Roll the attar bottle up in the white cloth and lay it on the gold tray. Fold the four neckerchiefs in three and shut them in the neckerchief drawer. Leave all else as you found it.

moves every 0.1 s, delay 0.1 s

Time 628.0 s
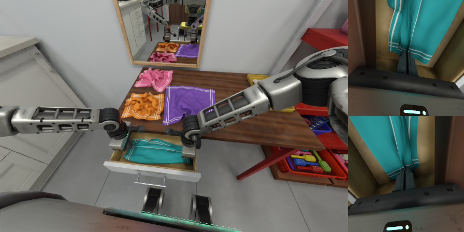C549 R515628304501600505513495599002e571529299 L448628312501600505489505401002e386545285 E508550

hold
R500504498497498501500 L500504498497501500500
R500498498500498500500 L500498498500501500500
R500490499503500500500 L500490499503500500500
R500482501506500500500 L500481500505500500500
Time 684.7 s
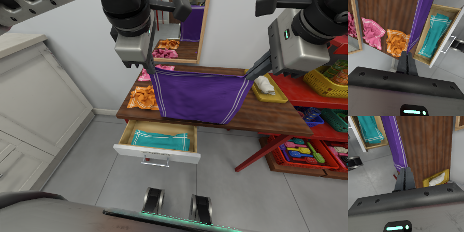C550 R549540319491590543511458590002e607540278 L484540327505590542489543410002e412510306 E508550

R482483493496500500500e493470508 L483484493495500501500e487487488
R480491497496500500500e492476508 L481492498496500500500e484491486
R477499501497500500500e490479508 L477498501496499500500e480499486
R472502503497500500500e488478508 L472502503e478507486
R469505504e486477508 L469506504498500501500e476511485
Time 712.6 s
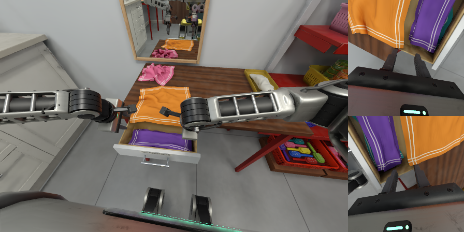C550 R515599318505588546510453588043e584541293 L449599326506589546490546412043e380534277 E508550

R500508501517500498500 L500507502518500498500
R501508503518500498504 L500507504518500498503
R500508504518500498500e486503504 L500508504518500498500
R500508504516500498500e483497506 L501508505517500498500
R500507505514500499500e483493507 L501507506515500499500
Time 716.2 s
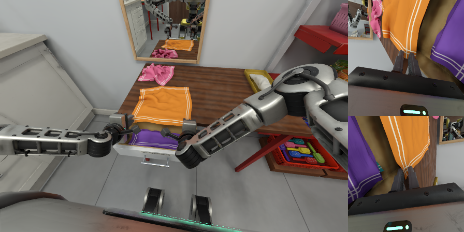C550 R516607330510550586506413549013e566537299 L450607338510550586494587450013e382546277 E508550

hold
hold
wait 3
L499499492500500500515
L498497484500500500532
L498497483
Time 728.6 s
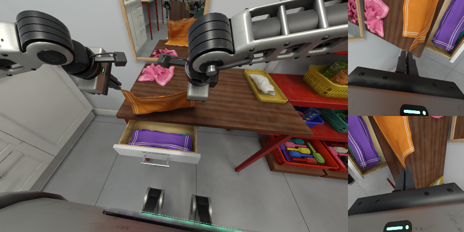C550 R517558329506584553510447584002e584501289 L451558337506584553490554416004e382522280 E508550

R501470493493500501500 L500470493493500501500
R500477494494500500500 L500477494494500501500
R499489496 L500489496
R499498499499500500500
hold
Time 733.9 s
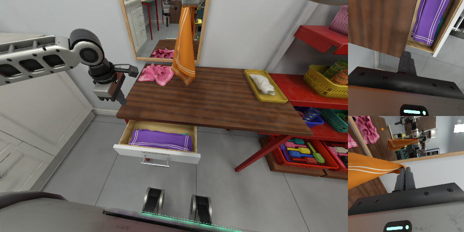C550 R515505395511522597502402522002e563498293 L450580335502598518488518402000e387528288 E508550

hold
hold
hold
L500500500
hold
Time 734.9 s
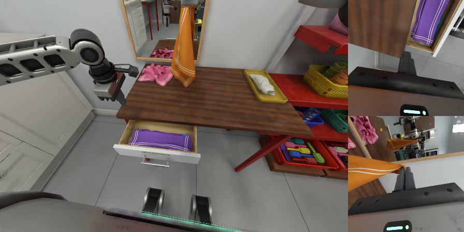C550 R515505395512521597502402521002e562498294 L450580335502599517488517402000e387528288 E508550

hold
hold
hold
hold
hold
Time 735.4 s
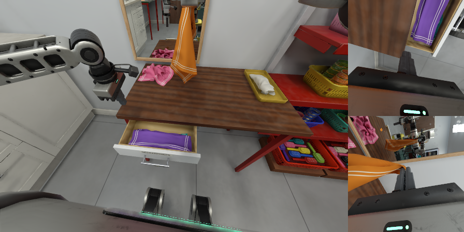C550 R515505395512521597502402521002e562498294 L450580335502599517488517402000e387528288 E508550

hold
hold
hold
hold
hold
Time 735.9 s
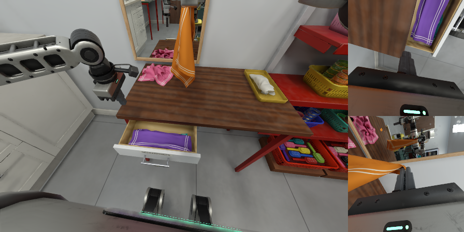C550 R515505395512521597502402521002e562498294 L450580335502599517488517402000e387528288 E508550

hold
hold
hold
hold
hold
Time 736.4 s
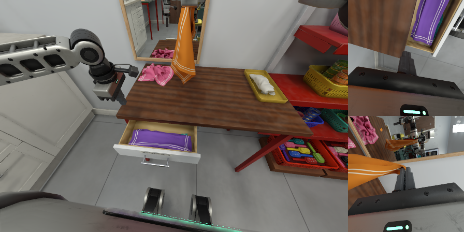C550 R515505395512521597502402521002e562498294 L450580335502599517488517402000e387528288 E508550

hold
hold
hold
hold
hold
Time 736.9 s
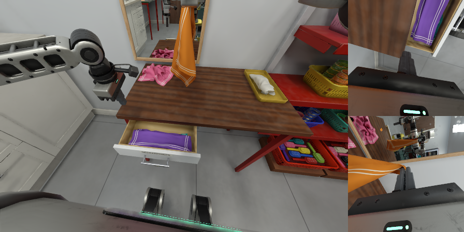C550 R515505395512521597502402521002e562498294 L450580335502599517488517402000e387528288 E508550

hold
hold
hold
hold
hold
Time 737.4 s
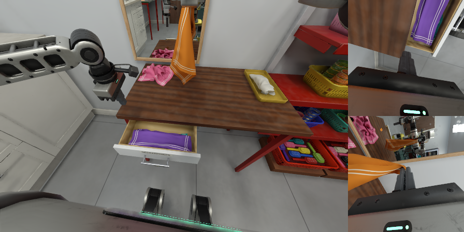C550 R515505395512521597502402521002e562498294 L450580335502599517488517402000e387528288 E508550

hold
hold
hold
hold
hold
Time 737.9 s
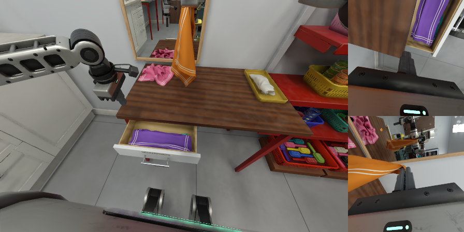C550 R515505395512521597502402521002e562498294 L450580335502599517488517402000e387528288 E508550

hold
hold
hold
hold
hold
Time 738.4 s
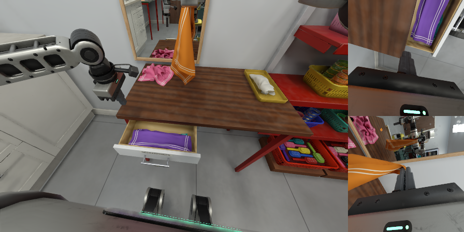C550 R515505395512521597502402521002e562498294 L450580335502599517488517402000e387528288 E508550

hold
hold
hold
hold
hold
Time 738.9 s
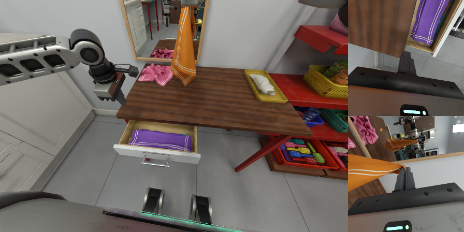C550 R515505395512521597502402521002e562498294 L450580335502599517488517402000e387528288 E508550

hold
R500500494 L504498502498500496510
R500499487499500500500 L508495504496500491516
R499498481498500501500 L511493505494501488500
R499498479497500501500 L512493506493501487510e500498501
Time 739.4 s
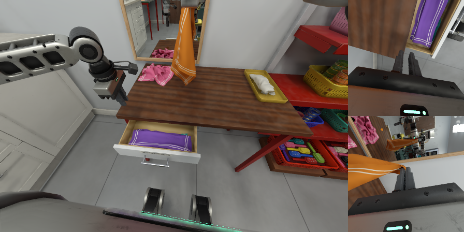C550 R515505392512522597502402522002e565496292 L452578336510599513489514402016e387528288 E508550

R499499478497500500500 L513493506492501486500
R499499477497500500500 L514492506492501485507
R498500477497500500500 L514492507493502484500
R499500477497500500500 L514492507494502484503
R498499478497500501500 L513493506495501485500
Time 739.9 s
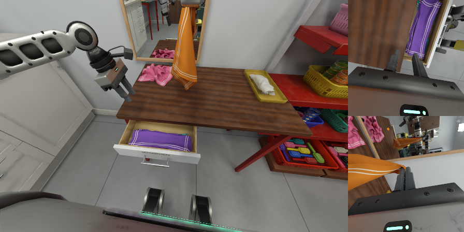C550 R514505381511527596503404527002e569493290 L459575339534594500489504401033e388529290 E508550

R499498479497500501500 L513493505496501486500
R499500479496500500500 L512495504497500487500
R499500480496500500500 L512495504498500487500
R498499480496500501500e503491493 L511495503499500488500
R498499480496500501500 L511495503499500488500
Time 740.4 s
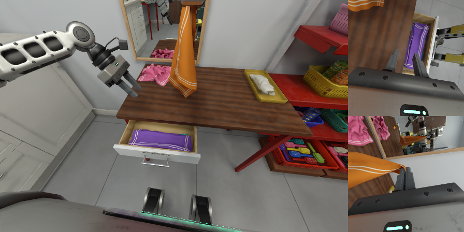C550 R513504369511533594504406533002e573490287 L465572342557582493488500401036e389532290 E508550

R499499480496501500500 L511496503499500487500
R499500481495501500500 L512496503499500487500
R499500481495500500500 L511496503499500488500
R499500482496500501500 L511496503499500489500e502504502
R499500484496500501500 L510496502498500490500
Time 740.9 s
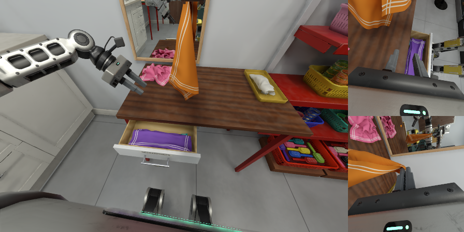C550 R513504358511541591505409541002e575485284 L472569344575566491488500401036e389536290 E508550

R499499485496500500500 L509497502499500491500
R499499486496500500500 L507498502499500492500
R500500489497500500500 L506497502499500493500
R500500494
R500500498 L501500500500500498500
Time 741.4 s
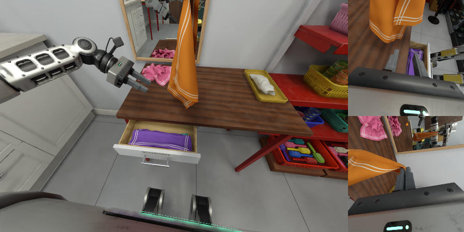C550 R512503351510546588505411546002e576484282 L476567345583554490488500401036e390539290 E508550

L500500500
hold
hold
hold
hold
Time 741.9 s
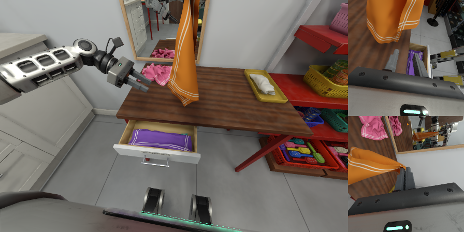C550 R512503350510546588505411546002e576484282 L476567345584553490488500401036e390539290 E508550

L501500499
hold
hold
hold
hold
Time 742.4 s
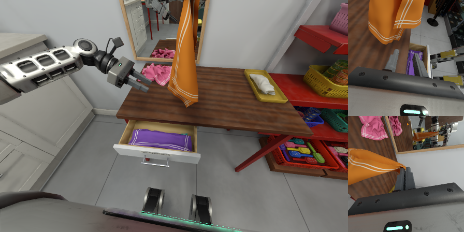C550 R512503350510546588505411546002e576484282 L476567345584553490488500401036e390539290 E508550

hold
hold
hold
hold
hold
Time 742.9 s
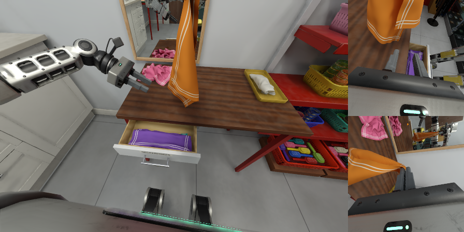C550 R512503350510547588505411546002e576484282 L476567345584553490488500401036e390539290 E508550

hold
hold
hold
hold
hold
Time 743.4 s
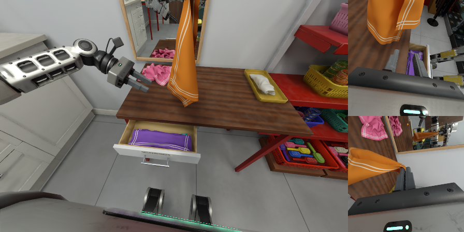C550 R512503350510546588505411546002e576484282 L476567345584553490488500401036e390539290 E508550

hold
hold
hold
hold
hold
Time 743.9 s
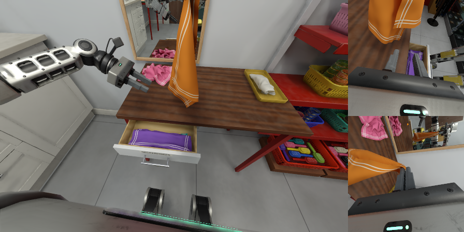C550 R512503350510546588505411546002e576484282 L476567345584553490488500401036e390539290 E508550

hold
hold
hold
hold
hold
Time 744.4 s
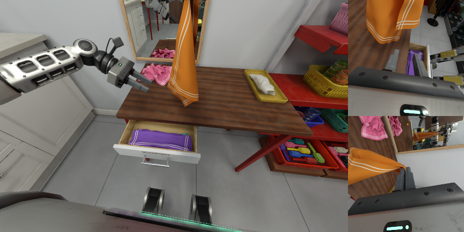C550 R512503350510546588505411546002e576484282 L476567345584553490488500401036e390539290 E508550

hold
hold
hold
hold
hold
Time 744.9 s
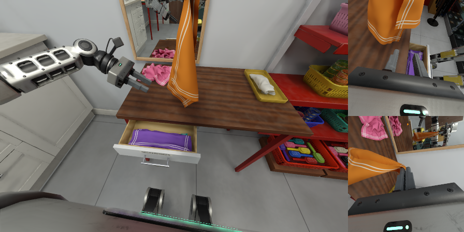C550 R512503350510546588505411546002e576484282 L476567345584553490488500401036e390539290 E508550

hold
hold
hold
hold
hold
hold
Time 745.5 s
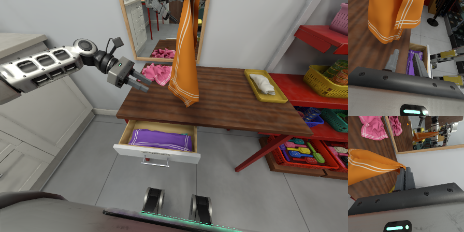C550 R512503350510546588505411546002e576484282 L476567345584553490488500401036e390539290 E508550

hold
hold
hold
hold
hold
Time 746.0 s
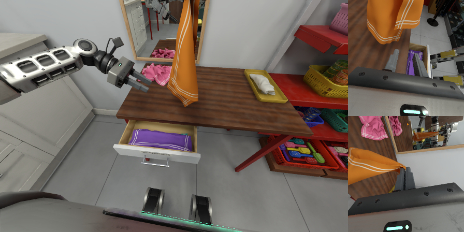C550 R512503350510546588505411546002e576484282 L476567345584553490488500401036e390539290 E508550

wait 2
R500500500499499500500 L501499501499501499500
R500500500498497500500 L503499501499503498500
R500500500498497501500 L505499502498504497500
R500500500499496501500 L506498502498504497500
R499500500499496500500 L506498503498505496500
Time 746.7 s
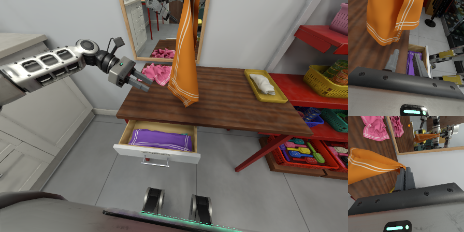C550 R512503350508548587504412548002e577484282 L477567345585550486485499401036e392540292 E508550

R500500500499496500500 L506498503498505496500
R500500500499495500500 L506499503498505496500
R500500500499494500500 L507498503498505495500
R500500500499494500500 L507498503498506495500
R500500500499495500500 L507499503498506495500
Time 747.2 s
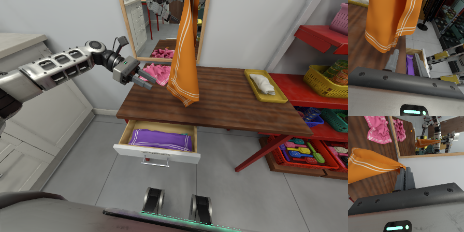C550 R512503350500549587500413549002e581486282 L481566347587543477476497403036e397543297 E508550

R500500500499494500500 L507499504498506496500
R500500500499494500500 L507499504498506496500
R501500500500494500500 L508497504498507495500
R500500500500494500500 L508498503498506495500
R500500500500494500500 L507498503499506495500
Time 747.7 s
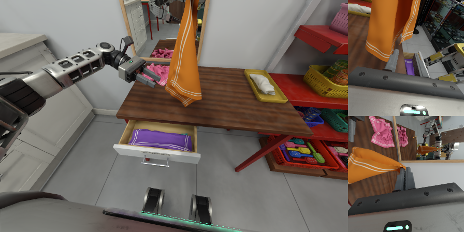C550 R512503350491551586495414550002e585488281 L485565349587534465464496407036e406545303 E508550

R500500500501494500500 L507498503499506495500
R500500500501494500500 L507498504499506495500
R500500500501494500500 L507499503499506495500
R500500500501494500500 L506499503499505495500
R500500500501495500500 L506498503499505496500
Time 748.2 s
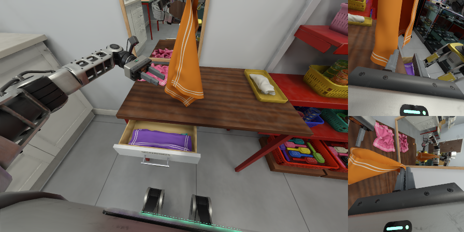C550 R512503350480549585489413548002e590491280 L489564350585524453452498412036e419547308 E508550

R500500500501495501500 L506498503499505497500
R500500500501496501500 L505499502499504497500
R501500500501496500500 L504499502499504497500
L504499501500503497500
R500500500501498500500 L503499501500502498500
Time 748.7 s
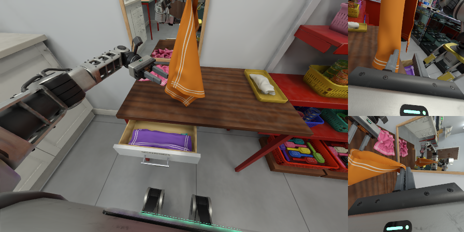C550 R512503350473547584486412545002e593493280 L491563352582518446445500416036e429546312 E508550

hold
L500500500
hold
hold
hold
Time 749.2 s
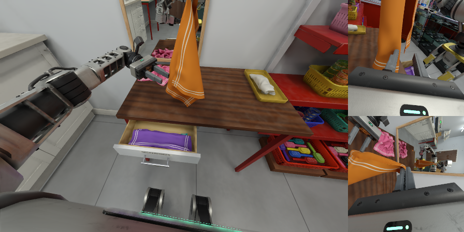C550 R512503350472547584485411544002e594494280 L492563352582517445444500417036e430546312 E508550

hold
hold
hold
hold
hold
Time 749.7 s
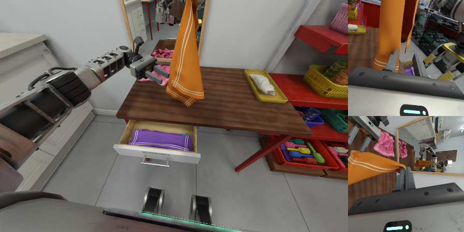C550 R512503350472547584485411544002e594494280 L492563352582517445444500417036e430546312 E508550

hold
hold
hold
hold
hold
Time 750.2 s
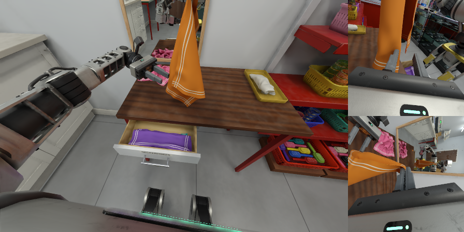C550 R512503350472547584485411544002e594494280 L492563352582517445444500417036e430546312 E508550

hold
hold
L503501498500500500496
L506501495500500500491
L508501493
L509502493
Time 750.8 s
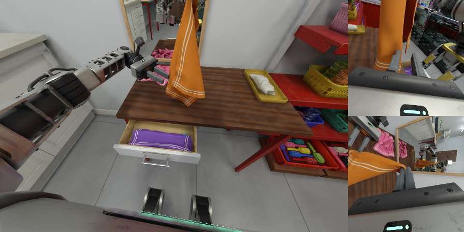C550 R512503350472547584485411544002e594494280 L493563351582517445444500417027e429547312 E508550

L509502494
L509502494
L510502493
L510502493
L510502494
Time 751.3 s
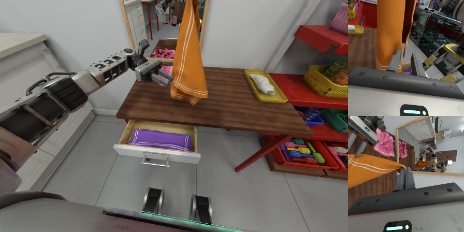C550 R512503350472547584485411544002e594494280 L498564347582517445444500417027e427549310 E508550

L509502494
L508502494e500508497
L506502496e501508497
L504501498e502504499
hold
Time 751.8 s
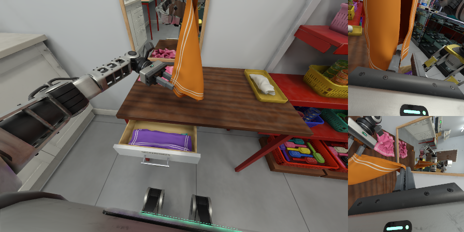C550 R512503350472547584485411544002e594493280 L503565344582517445444500417027e426553309 E508550

hold
hold
hold
hold
hold
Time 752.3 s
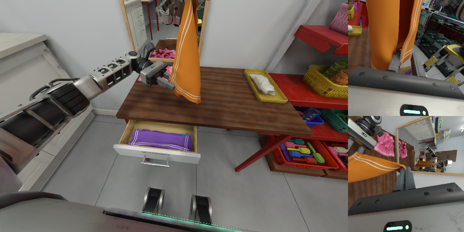C550 R512503350472547584485411544002e594494280 L503565344582517445444500417027e427553309 E508550

L500500500500500500492
hold
hold
hold
L500500500500500500494
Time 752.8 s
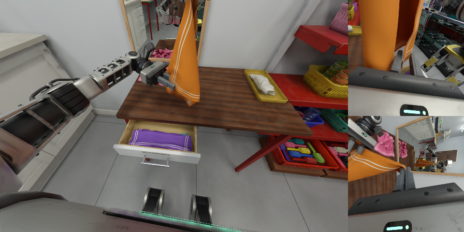C550 R512503350472547584485411544002e594494280 L503565344582517445444500417019e427553309 E508550

hold
hold
hold
L500500500500500500494
L500500500500500500495
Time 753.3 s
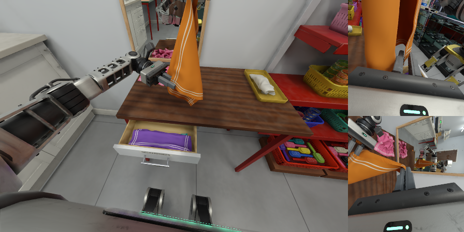C550 R512503350472547584485411544002e594494280 L503565344582517445444500417004e427553309 E508550

hold
hold
L500500500500500500495
hold
hold
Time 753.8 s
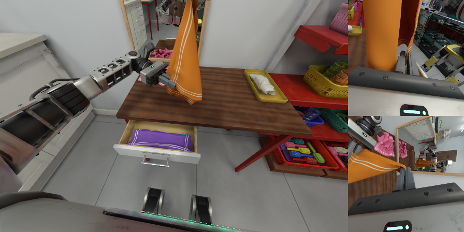C550 R512503350472547584485411544002e594494280 L503565344582517445444500417004e427553309 E508550

hold
hold
hold
hold
hold
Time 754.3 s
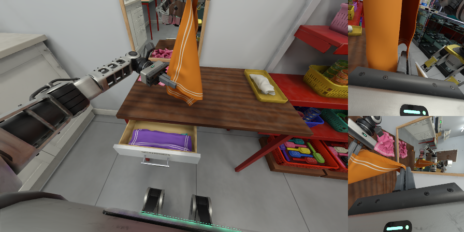C550 R512503350472547584485411544002e594494280 L503565344582517445444500417002e427553309 E508550

hold
hold
hold
hold
hold
R501500498498501499500 L494497499502498503500
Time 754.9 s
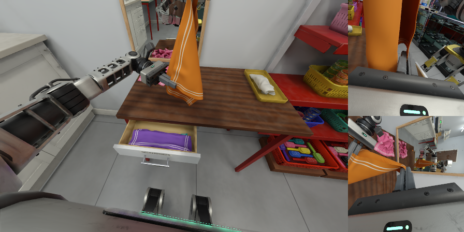C550 R512503350472547584485411544002e594494280 L503565344582517445444500417002e427553309 E508550

R502499495497502499500 L488495498504496506500
R503498494496503499500 L484492498506495508500
R504499494496504499500 L483492499507495509500
R505499494496504499500 L481491499508495509500
R504499493496504499500 L479491498508495510500
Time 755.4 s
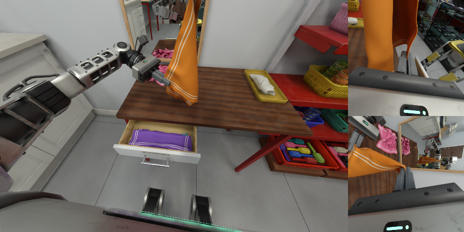C550 R514503348477552582486414550002e593492279 L496562343582533454451502413002e416550306 E508550

R505499492495505499500 L479490498509495511500
R505499492495505498500 L479490498509495511500
R504499492495505498500 L479490498509495511500
R504499492496505499500 L479490498509495512500
R503500492496505499500 L481489497508495512500e482481490
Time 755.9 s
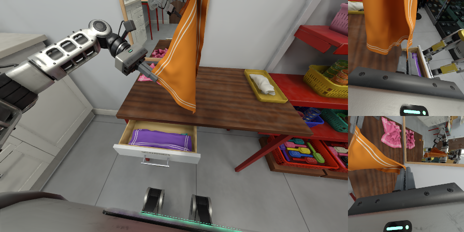C550 R516502344485559579489419558002e591488278 L485557342577555469458507409002e403542301 E508550

R503501493496504499500 L482488497507494511500e484480491
R502501493495504499500 L482488498506494511500
R502502492495505500500 L483488499506494511500
R503504491494505500500 L483487498506494511500
R503506491494504499500 L483486498507493510500
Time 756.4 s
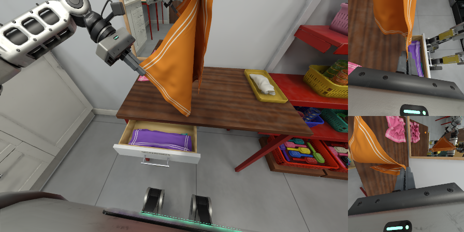C550 R518503340493565575494424565002e588485277 L475550341566573485466511406002e395532297 E508550

R502506491494504499500 L484485498507493510500
R501507491494505499500 L484485498506494510500
R501508491493505500500 L485486498506494510500
R501509492493505500500e496496499 L485487498506494510500
R500510491493504500500 L486488497506494511500
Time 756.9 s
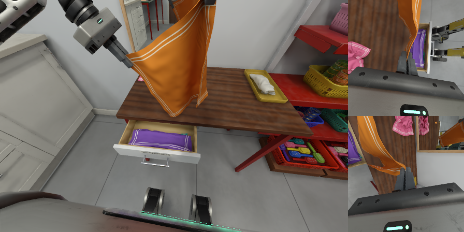C550 R519507335500575567500433575002e586483277 L466542340550586503476518405002e391525292 E508550

R500510490493504500500 L487488496506495511500
R499511490493503501500 L488489495506495512500
R499513490493503501500 L488490493506494513500
R498516489492503500500 L488490491506493514500
R497518488492503500500 L488490490506492514500
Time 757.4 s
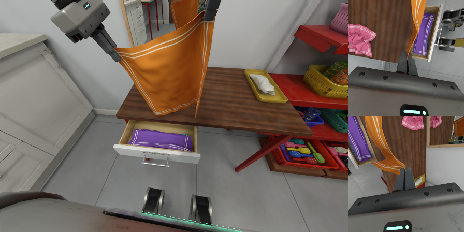C550 R518513330503582558504442582002e585483278 L459537337531594516481523405002e390520292 E508550

R497519487492503501500 L488491489506492514500
R498521487491503501500 L489491488506492514500e502485499
R498522489491503501500 L490492489505493512500e502484498
R497522491491502501500 L492494490504494510500e501483496
R498521493492501501500 L493496492503496507500e501487496
